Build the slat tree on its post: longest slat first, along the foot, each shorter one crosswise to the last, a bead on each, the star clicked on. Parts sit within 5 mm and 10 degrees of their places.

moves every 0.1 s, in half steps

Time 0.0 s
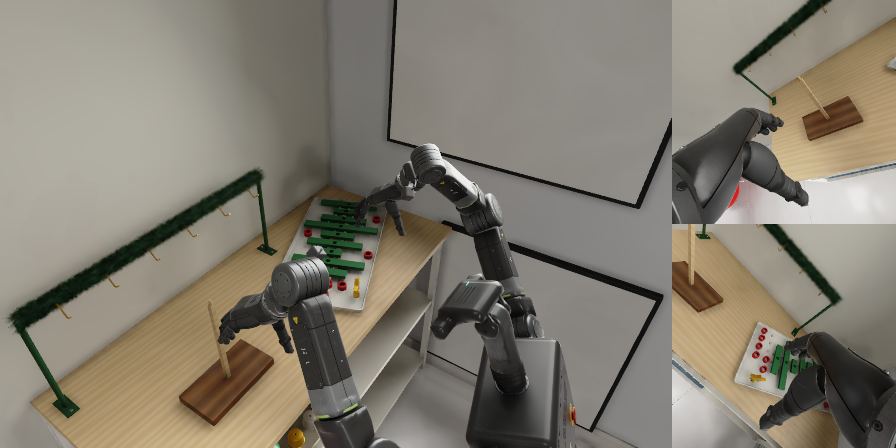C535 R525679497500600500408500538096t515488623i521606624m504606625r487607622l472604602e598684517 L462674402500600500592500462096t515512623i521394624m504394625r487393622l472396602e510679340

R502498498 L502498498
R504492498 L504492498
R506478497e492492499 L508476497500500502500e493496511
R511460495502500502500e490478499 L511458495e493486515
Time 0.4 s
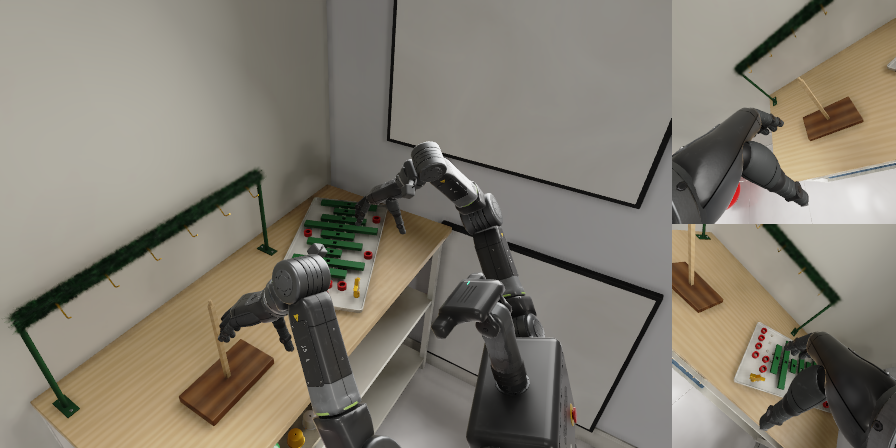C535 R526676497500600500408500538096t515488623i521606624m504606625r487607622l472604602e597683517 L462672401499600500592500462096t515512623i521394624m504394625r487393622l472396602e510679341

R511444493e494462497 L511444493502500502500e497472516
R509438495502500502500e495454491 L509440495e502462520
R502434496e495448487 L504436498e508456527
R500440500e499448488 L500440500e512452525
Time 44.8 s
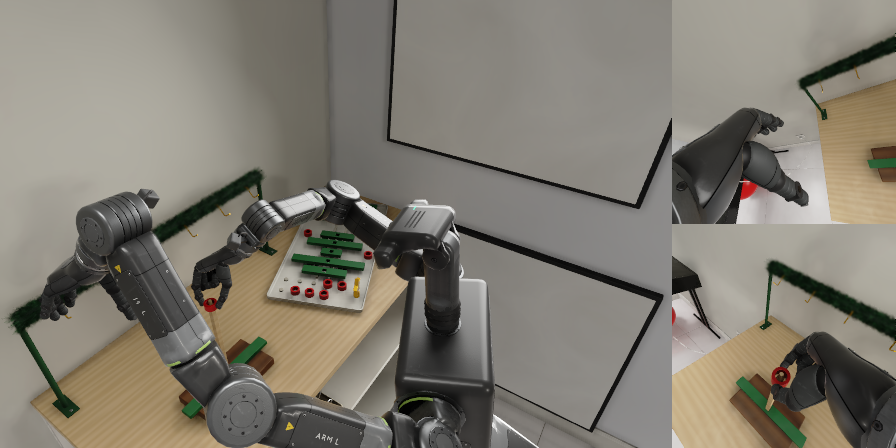C535 R428686439489591459403500524013t515529624i515568625m507545563r490543556l478542551e499670514 L401638386500600500598500479096t515512623i521394624m504394625r487393622l472396602e464649350

R502524500
R502554500
R502584500
R502596500
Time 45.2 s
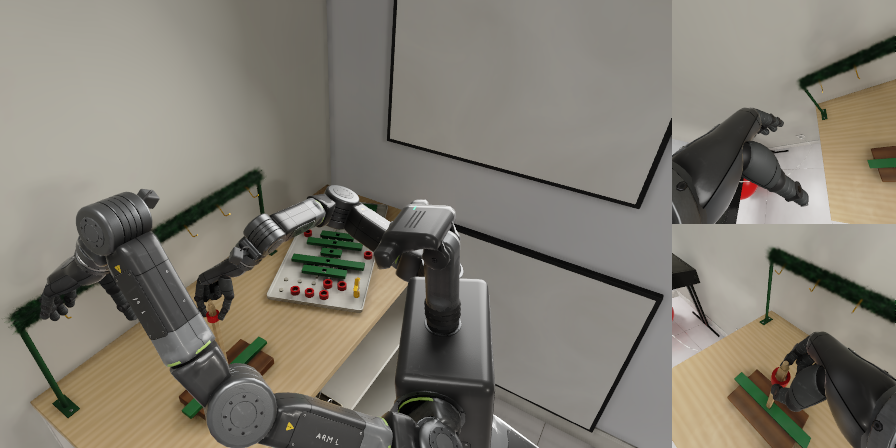C535 R428698439489591459403500524013t515529624i515568625m507545563r490543556l478542551e499675516 L401638386500600500598500479096t515512623i521394624m504394625r487393622l472396602e464649350

R502604500e503548512
R502604500
R502604500
R504606500
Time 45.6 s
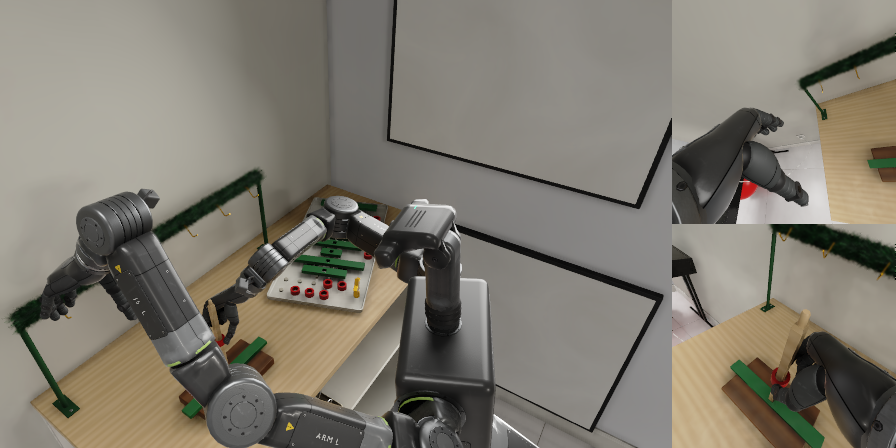C535 R428718439490591459403500524013t515528624i515568625m507545563r490543556l478542551e500685518 L401637386500600500598500479096t515512623i521394624m504394625r487393622l472396602e464649349

R502606500
R502604500e504552502
R502594500e502544500
R502578500
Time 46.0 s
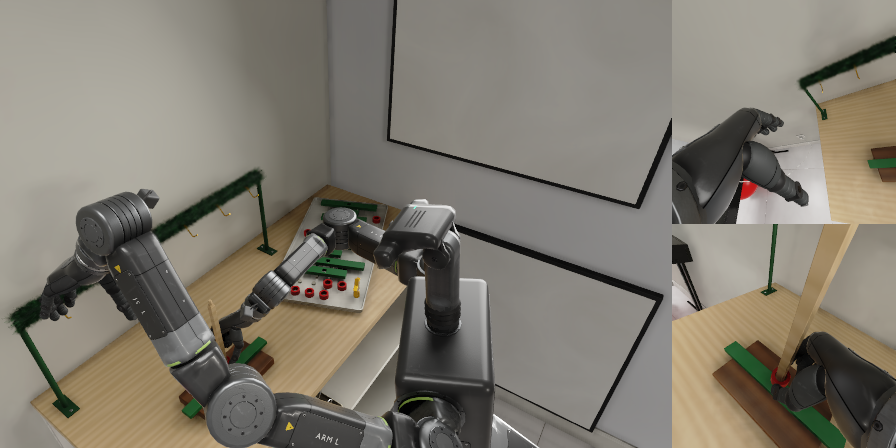C535 R428738439490591459403500524013t515528624i515568625m507545563r490543556l478542551e501695519 L401638386500600500598500479096t515512623i521394624m504394625r487393622l472396602e464649349

R502554500
R502536500t501508498i501492498
R502516500t500503500i500497500
Rt500499500i500501500
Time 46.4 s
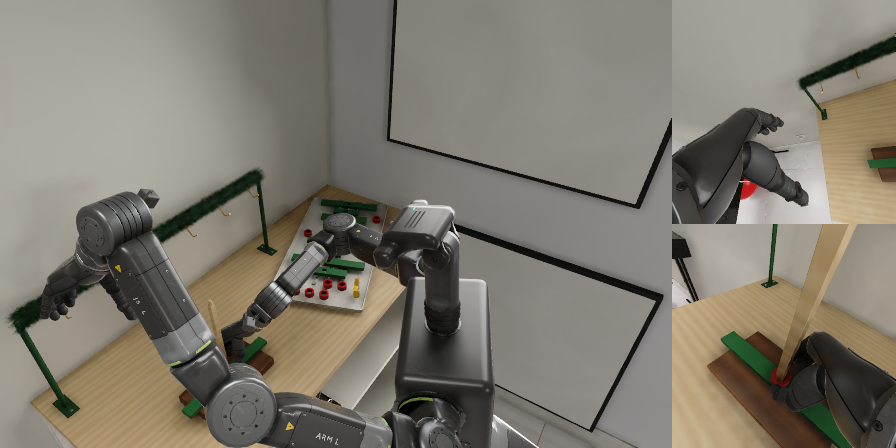C535 R428744439489591459403499524014t516527624i515568625m507545563r490543556l478542551e501700519 L401637386500600500598500479096t515512623i521394624m504394625r487393622l472396602e464649350

Rt500499500i500502500
Rt500498500i500502500
Rt500498500i500502500
hold
Rt500497500i500500499m500499503r500499502l500499501
Ri499500500m500499507r501497503l501497503
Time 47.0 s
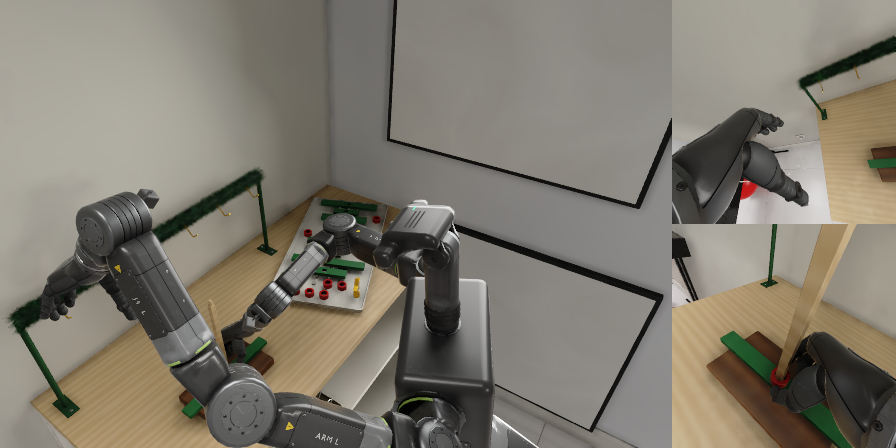C535 R428745439489591459403500524018t515525624i515571625m507545563r490542556l478542551e501700519 L401638386500600500598500479096t515512623i521394624m504394625r487393622l472396602e464649350

Ri500500501m500498507r500498506l500499504
Ri500501501m499499507r500499504l501499503
Rm500500502l501499506
Rt500499500m500500502r500500502
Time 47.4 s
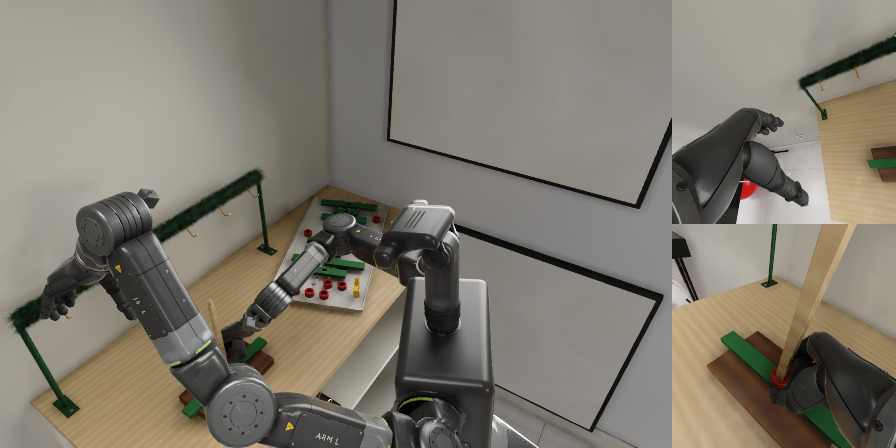C535 R428745439489591459403500524019t515523624i515572626m506543572r490540561l479539556e501700519 L401638386500600500598500479096t515512623i521394624m504394625r487393622l472396602e464649350

Rm500500502r500500502
R504492504r500500502
R506480517m500501502r500500502
R513466537500504500500r500500502
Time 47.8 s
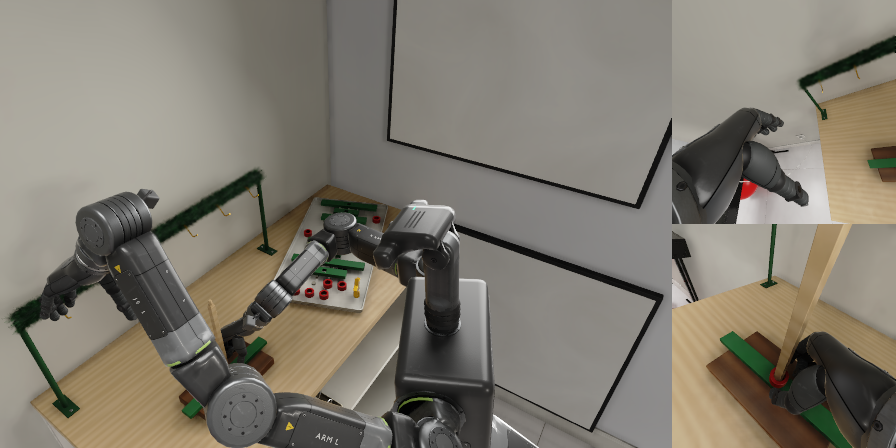C535 R428743440489591459403500524020t515522624i515572626m506543573r490540564l479539559e502700520 L401638386500600500598500479096t515512623i521394624m504394625r487393622l472396602e464649350

R521456556500508500500r500500502
R533456575500516500500e554474547
R546464591500524500500e567476553
R553476599500534500500e576484551
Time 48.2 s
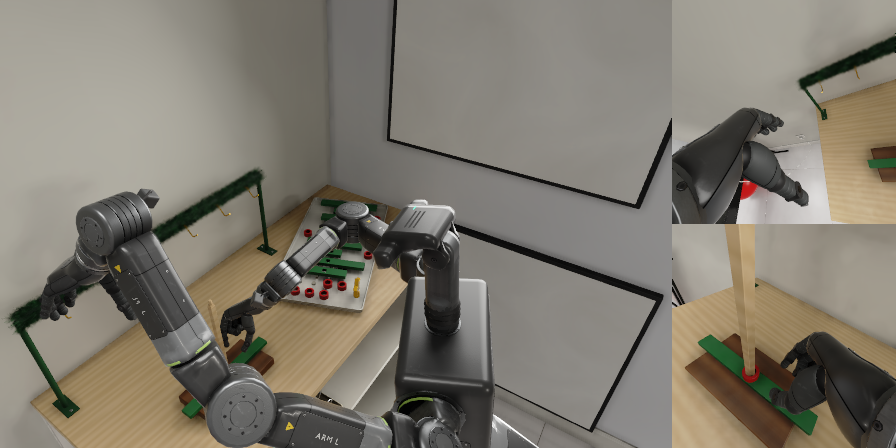C535 R433736454485591461406499534020t515522624i515572626m507544574r490540566l479539559e511695528 L401637386500600500598500479096t515512623i521394624m504394625r487393622l472396602e464649350

R557486600500538500500e576492545
R557492596500540498500e576494541
R556496594500540498500e573496535
R554496591500540500500e572494529
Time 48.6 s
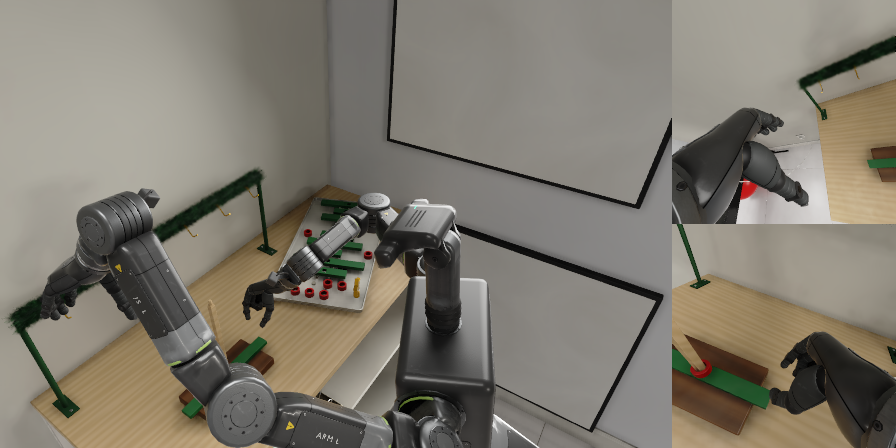C535 R444734473476591465418500557020t515522624i515572626m507544574r490540566l479539559e527694537 L401637386500600500598500479096t515512623i521394624m504394625r487393622l472396602e464648350

R556500592500542500500
R556498590500540500500
R556498588500540498500
R554498587500540498500
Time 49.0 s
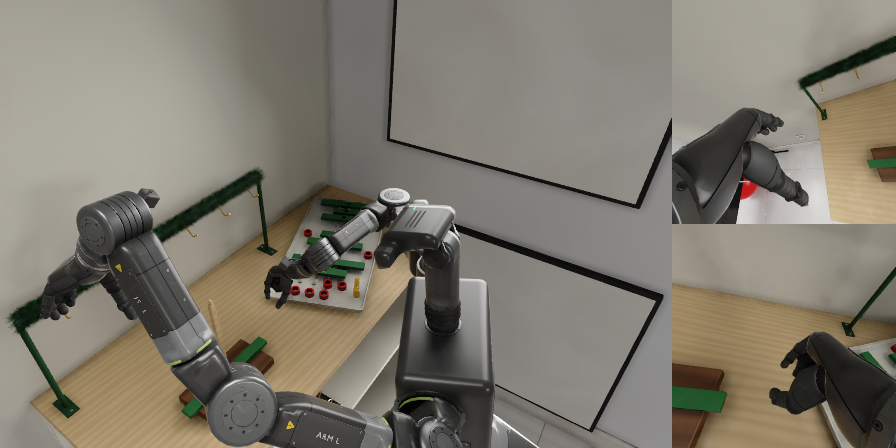C535 R454734491467590473436500577020t515522624i515572626m507544574r490540566l479539559e541693541 L401637386500600500598500479096t515512623i521394624m504394625r487393622l472396602e464649350

R554498587500542498500
R554498587502542500500
R556500588502540500500
R554500585502540500500
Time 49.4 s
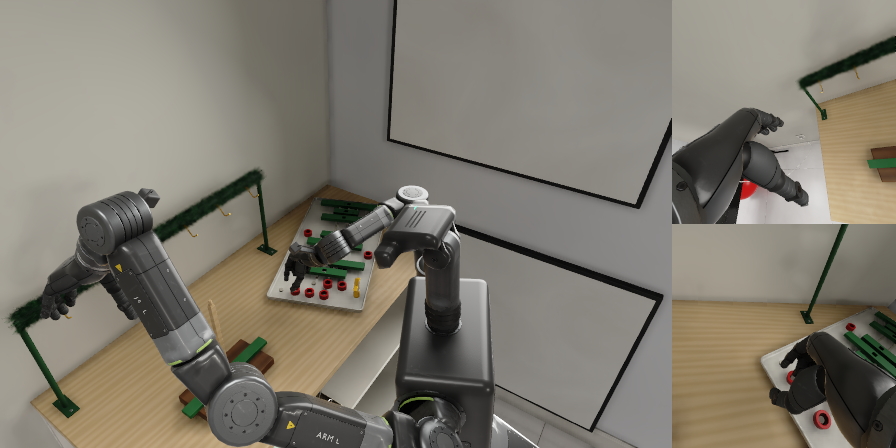C535 R464734509461590483459500591020t515522624i515572626m507544574r490540566l479539559e555692543 L401637387500600500598500479096t515512623i521394624m504394625r487393622l472396602e464649350

R556500586500540498500
R556500584500542498500
R556500586500542500500
R556502584500540500500
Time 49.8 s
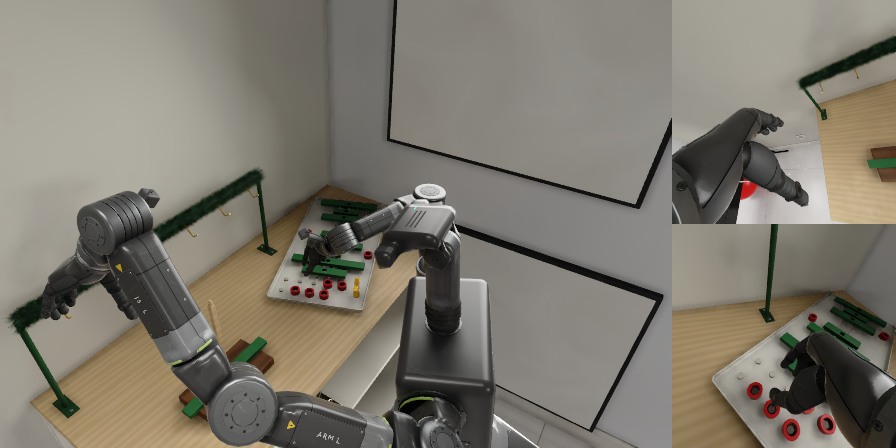C535 R474735526458591494486500599020t515522624i515572626m507544574r490540566l479539559e567691542 L401637387500600500598500479096t515512623i521394624m504394625r487393622l472396602e464649350

R558506584500540500500
R555514577500540500500
R550520571502536500500
R541526558502530498500
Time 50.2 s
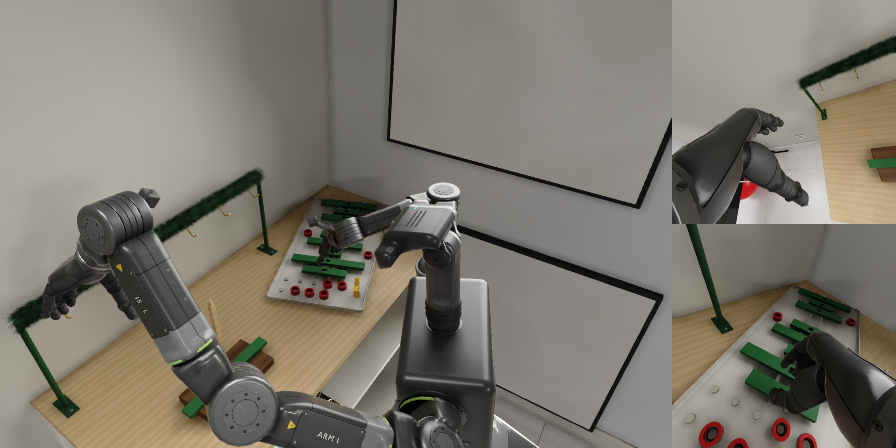C535 R485738542458591505512501599020t515522624i515572626m507544574r490540566l479539559e576689541 L401637387500600500598500479096t515512623i521394624m504394625r487393622l472396602e464649350

R530528541500522498500
R518524524500514500500
R509512509
hold
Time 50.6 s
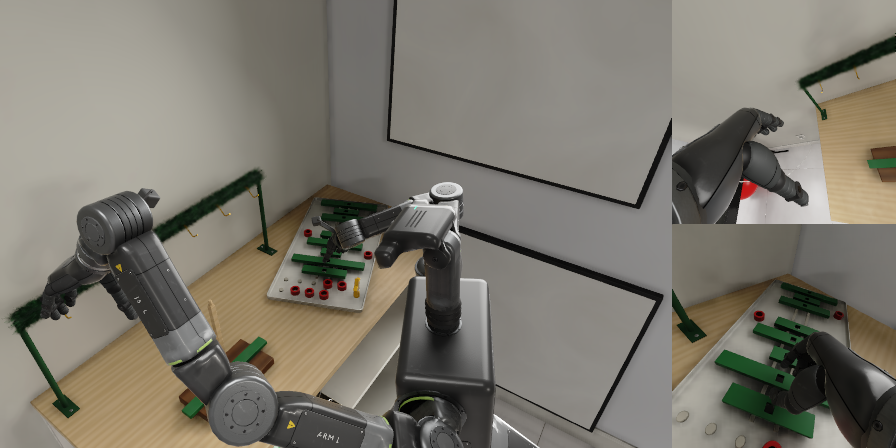C535 R489743548459591509522500597020t515522624i515572626m507544574r490540566l479539559e578689540 L401638387500600500598500479096t515512623i521394624m504394625r487393622l472396602e464649350

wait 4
R500496498
hold
hold
R501508508
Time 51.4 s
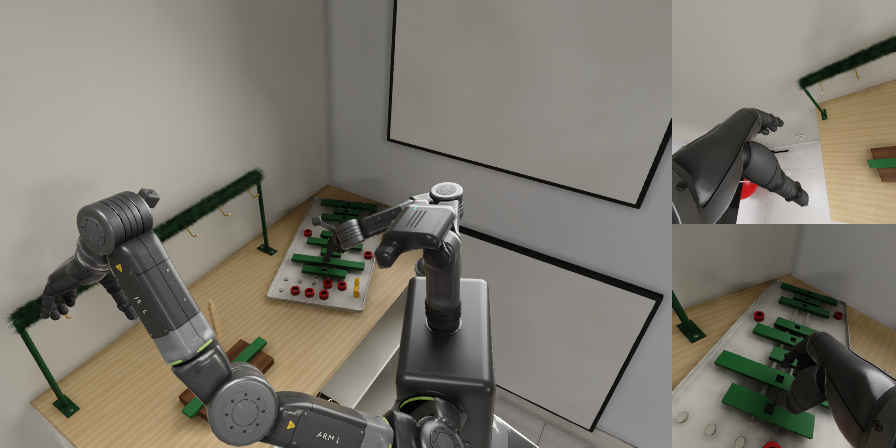C535 R489742548459591509522500598020t515522624i515572626m507544574r490540566l479539559e578689540 L401637386500600500598500479096t515512623i521394624m504394625r487393622l472396602e464649350

R502520516
R505532514
R504534504
R502530500
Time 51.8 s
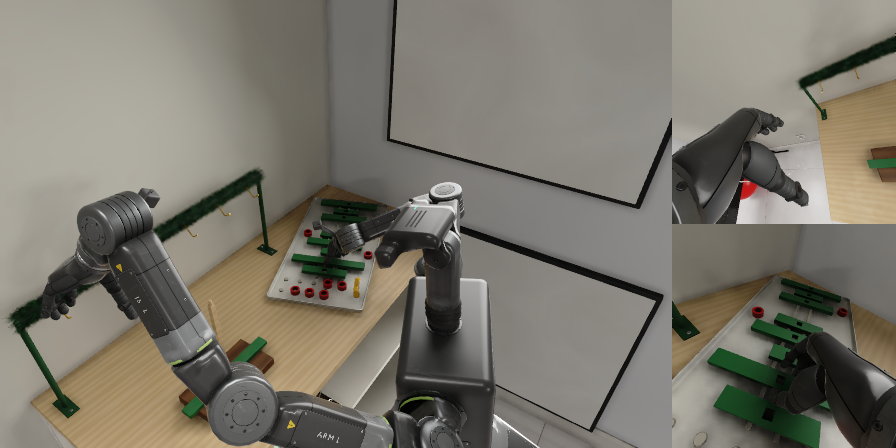C535 R489749551459591509522500598020t515522624i515572626m507544574r490540566l479539559e578689540 L401637387500600500598500479096t515512623i521394624m504394625r487393622l472396602e464649350

R500522498
R500510498
hold
hold
Rt500502500i500496499
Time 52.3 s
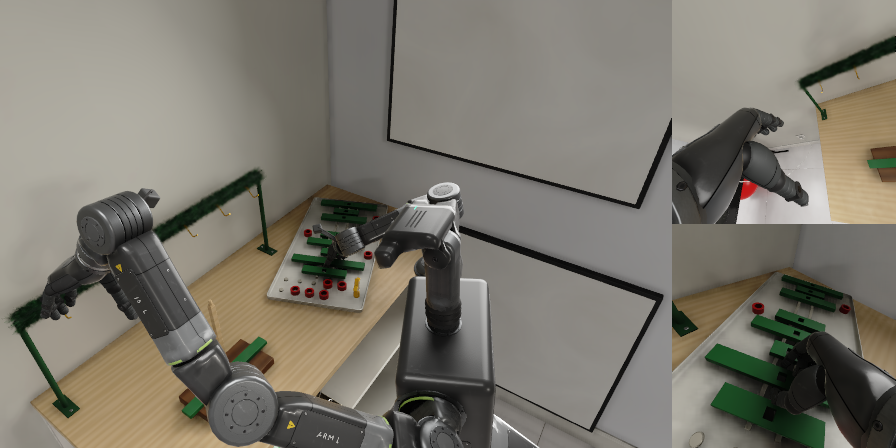C535 R489751551459591509522500598020t515522624i515572626m507544574r490540566l479539559e577689541 L401637387500600500598500479096t515512623i521394624m504394625r487393622l472396602e464649350

Rt500504500i500493499
Rt500504500i500494500
Rt500504500
Rt500504499i500497499
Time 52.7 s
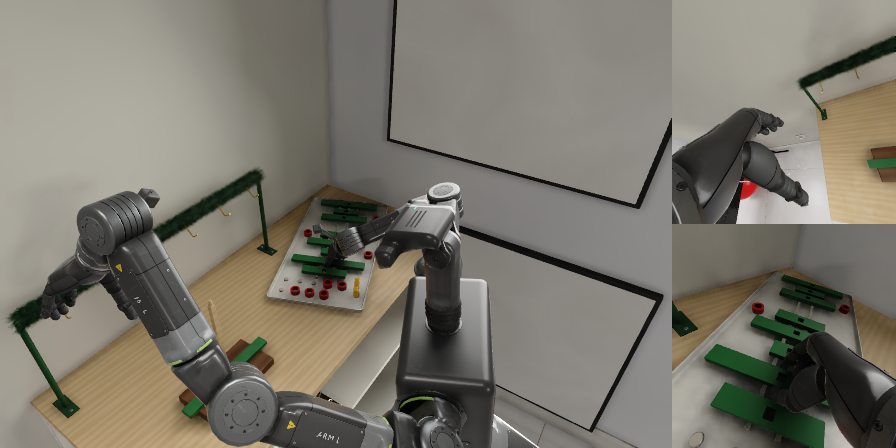C535 R489751551459591509522500598015t515525625i515567626m507544574r490540566l479539559e577689541 L401637386500600500598500479096t515512623i521394624m504394625r487393622l472396602e464649350

Rt501512497i502489496m500500497r500500498l500501498
Rt502519495i503482494r500500497l501500497
Rt502520494i503481494m500500497l501500497
Rt502521494i503480494m500500497r500500497l501500497
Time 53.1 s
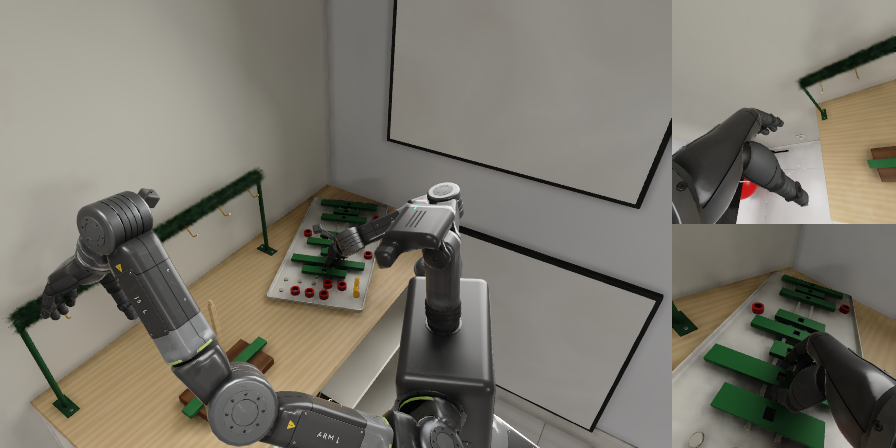C535 R489751551459591509522500598013t516527624i516566625m507544571r490540563l479539556e577689541 L401638387500600500598500479096t515512623i521394624m504394625r487393622l472396602e464649350

Rm500500497r500500497
Rm500500497l500500498
Rm500500497r500500497l500500498
hold
Rm500500497r500501497l500501498
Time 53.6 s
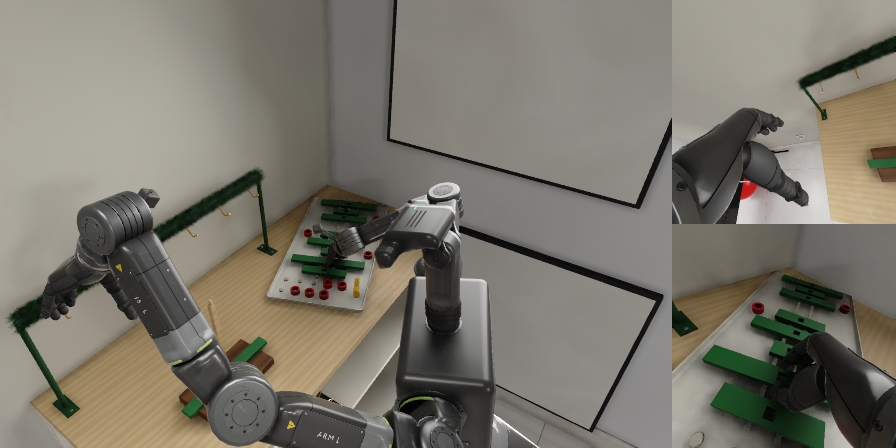C535 R489751551459591509522500598013t515527624i517566625m507544566r490540559l479539553e577689541 L401637387500600500598500479096t515512623i521394624m504394625r487393622l472396602e464649350

R502488498
R502470498m500500497
R497446490500494500500
R488426475500482500500m500501498r500501499l500501499
